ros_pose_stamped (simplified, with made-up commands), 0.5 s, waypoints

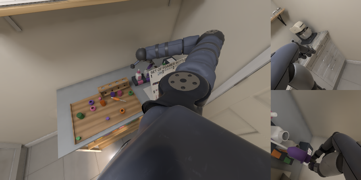R 330 -620 237, -48 -52 -71, 75 -66 -2, 0, tips 15 35 125, 16 56 127, 6 44 68, -10 41 61, -22 40 55. L 429 419 386, 32 11 -94, -88 -32 -34, 96, tips 15 12 123, 21 -106 124, 4 -106 125, -13 -107 122, -28 -104 102. Base. Head -54 55. Camera 92 -58 700, 34 -46 -82, -81 -59 0
right_pose: {position: {x: 0.3305, y: -0.6200, z: 0.2373}, orientation: {x: 0.840, y: 0.387, z: -0.351, w: 0.147}}
right_gripper: {position: 0.0000}
right_thumb: {thumb_x: 0.0149, thumb_y: 0.0353, thumb_z: 0.1253}
right_index: {index_x: 0.0159, index_y: 0.0555, index_z: 0.1266}
right_middle: {middle_x: 0.0064, middle_y: 0.0436, middle_z: 0.0681}
right_ring: {ring_x: -0.0102, ring_y: 0.0407, ring_z: 0.0609}
right_little: {little_x: -0.0218, little_y: 0.0404, little_z: 0.0549}
left_pose: {position: {x: 0.4289, y: 0.4194, z: 0.3859}, orientation: {x: -0.806, y: 0.566, z: -0.101, w: 0.142}}
left_gripper: {position: 0.0960}
left_thumb: {thumb_x: 0.0151, thumb_y: 0.0120, thumb_z: 0.1231}
left_index: {index_x: 0.0211, index_y: -0.1057, index_z: 0.1242}
left_middle: {middle_x: 0.0040, middle_y: -0.1062, middle_z: 0.1253}
left_ring: {ring_x: -0.0125, ring_y: -0.1069, ring_z: 0.1215}
left_little: {little_x: -0.0281, little_y: -0.1044, little_z: 0.1022}
base: {forward: 0.0000, left: 0.0000, turn_left: 0.000}
head: {pan: -0.942, tilt: 0.961}

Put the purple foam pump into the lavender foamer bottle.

right_pose: {position: {x: 0.3162, y: -0.6783, z: 0.2426}, orientation: {x: 0.873, y: 0.231, z: -0.420, w: 0.092}}
right_thumb: {thumb_x: 0.0159, thumb_y: 0.0429, thumb_z: 0.1232}
right_index: {index_x: 0.0170, index_y: 0.0483, index_z: 0.1245}
right_middle: {middle_x: 0.0064, middle_y: 0.0436, middle_z: 0.0680}
right_ring: {ring_x: -0.0104, ring_y: 0.0408, ring_z: 0.0609}
right_little: {little_x: -0.0214, little_y: 0.0398, little_z: 0.0555}
left_pose: {position: {x: 0.4290, y: 0.4194, z: 0.3859}, orientation: {x: -0.806, y: 0.566, z: -0.101, w: 0.142}}
head: {pan: -0.941, tilt: 0.961}
